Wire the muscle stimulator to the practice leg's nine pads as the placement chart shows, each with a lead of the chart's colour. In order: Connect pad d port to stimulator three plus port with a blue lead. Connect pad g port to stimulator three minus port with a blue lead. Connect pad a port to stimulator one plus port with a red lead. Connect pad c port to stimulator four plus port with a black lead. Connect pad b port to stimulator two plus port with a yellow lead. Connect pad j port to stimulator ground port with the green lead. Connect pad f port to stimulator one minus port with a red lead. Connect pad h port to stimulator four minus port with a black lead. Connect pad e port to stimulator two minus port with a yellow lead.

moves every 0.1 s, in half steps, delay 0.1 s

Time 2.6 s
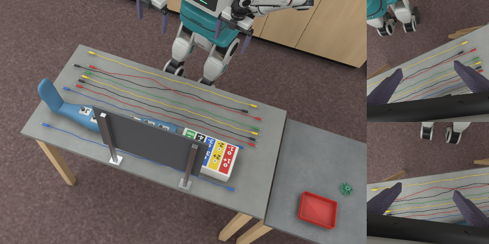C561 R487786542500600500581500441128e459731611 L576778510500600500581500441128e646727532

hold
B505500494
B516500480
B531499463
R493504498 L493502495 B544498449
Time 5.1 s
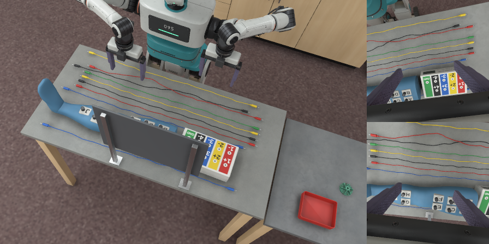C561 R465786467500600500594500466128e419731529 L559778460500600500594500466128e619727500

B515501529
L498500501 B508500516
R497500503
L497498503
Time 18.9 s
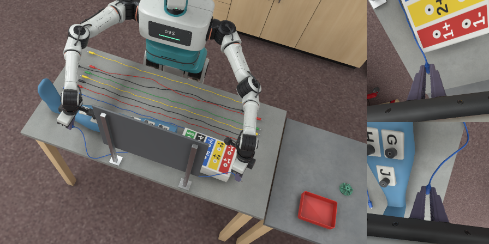C561 R403834429484599504465498406011e410766501 L585834374501599487551511585011e594784455

R595460487488502466500 L465456536515490531500
R598462490488504466500 L462462536515490531500
R599464491488502466500 L458468537515490531500
R597468495488502466500e479494522 L455474537514490533500
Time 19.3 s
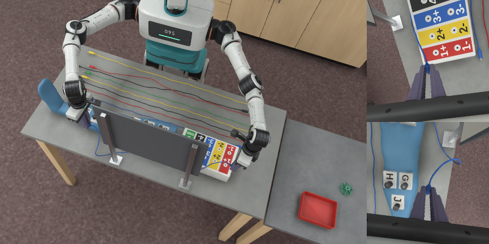C561 R422827426505600495463498407011e408765503 L578826381481598496543512590011e595781455

R598470500485502466500 L452480536514490533500
R599470504486502465500 L454484535514490533500e511530504
R600474506488502466500 L451488532515490534500e509532505
R600478509488502466500 L450498531517490533500e517532512
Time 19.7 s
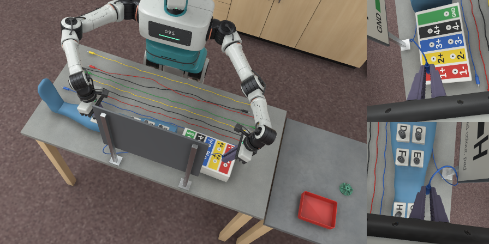C561 R443820426530594485461498408011e403764508 L568821389458591503532512594011e599785457

R600480511486502465500 L450504531515490531500e523538515
R598482515486502465500 L452510529514490533500e524546517
R598486518488502466500 L452518526515490534500
R597494521488500466500 L460526520515490534500
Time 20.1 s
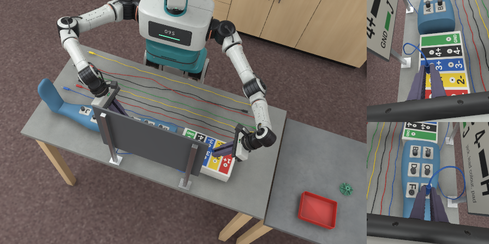C561 R465816429552582475458498409011e398769512 L557823395437577509523508597011e603794460

R591500523486500467500 L469532515514490533500
R569510518487502469500 L481534508513490531500
R544516513490502472500 L490532503513492528500
R519512505495500484500 L494520499508496516500
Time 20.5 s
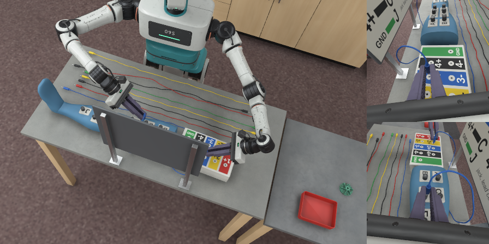C561 R483817434570563467457500410011e393779517 L551830398418556511513500599011e605806464

R506504501 L497506500502498506500
hold
hold
hold
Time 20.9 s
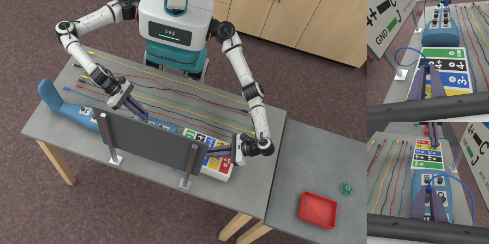C561 R484817434571561466457500410011e393780518 L551831398417554511512500599011e605807465

hold
hold
R499508498499500498500 L499506498
R497514497 L500512497500500503500
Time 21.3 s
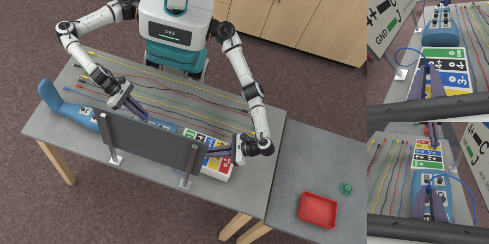C561 R484818434572561466457500410011e393781518 L551831398417554511513500599011e605807465

R497518497499500498500 L500516497
R500522500 L502520499
R498532501 L502532499
R498540501501500502500 L500540500500500497500
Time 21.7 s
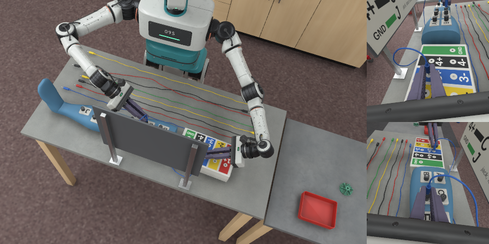C561 R484821433572560466457499410011e392783518 L551835397416553511513500599011e605808465

R498548501504500505500 L500542500
R498552501 L500538500
R500520500 L500516500
R500506500505500503500 L500500500502502496500
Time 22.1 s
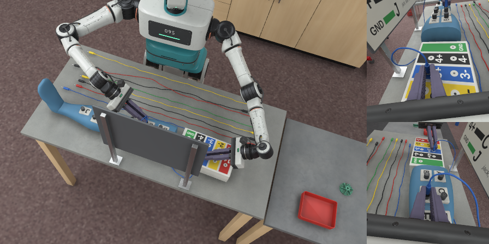C561 R484823433573559464457498410011e392785519 L551838397415552510512501599011e604809465

R500504500 L500496500
R501502502
hold
L500496500
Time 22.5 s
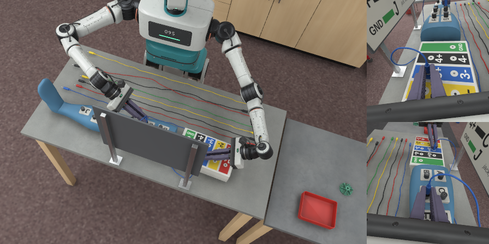C561 R484823433572560465457500410011e392784518 L551838397416553511513500599011e604808465

hold
R500502500497500497500 L500498500
R498502501496500493500 L500500500
R498512501e498510504
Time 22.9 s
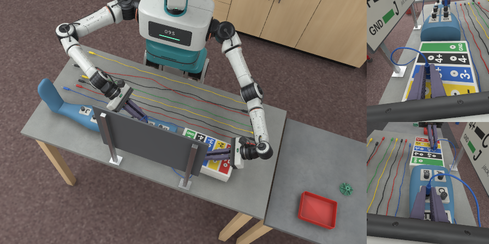C561 R483823433574557464457499410011e392786520 L551838397416553511513500599011e604808465

R498524501e502506499
R498532501e502506499
R497534500
R498514501
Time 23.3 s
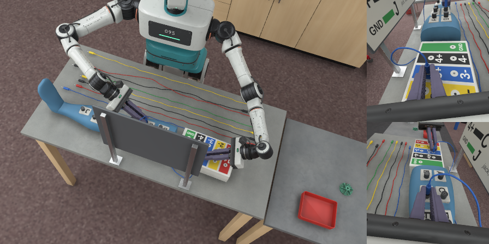C561 R483825433575555464457499410011e391787520 L551838397416553511513501599011e604808465

R500500500504500505500
R500496500
hold
hold
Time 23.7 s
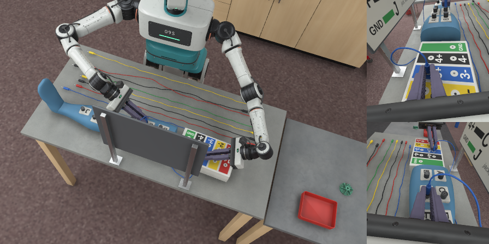C561 R484825433574557465457500410011e392786520 L551838397416553511513500599011e604808465

hold
R498496501499500498510 L500500500500498500510
R498496501499500498509 L500500500500498500508
L500500500500500500500
hold
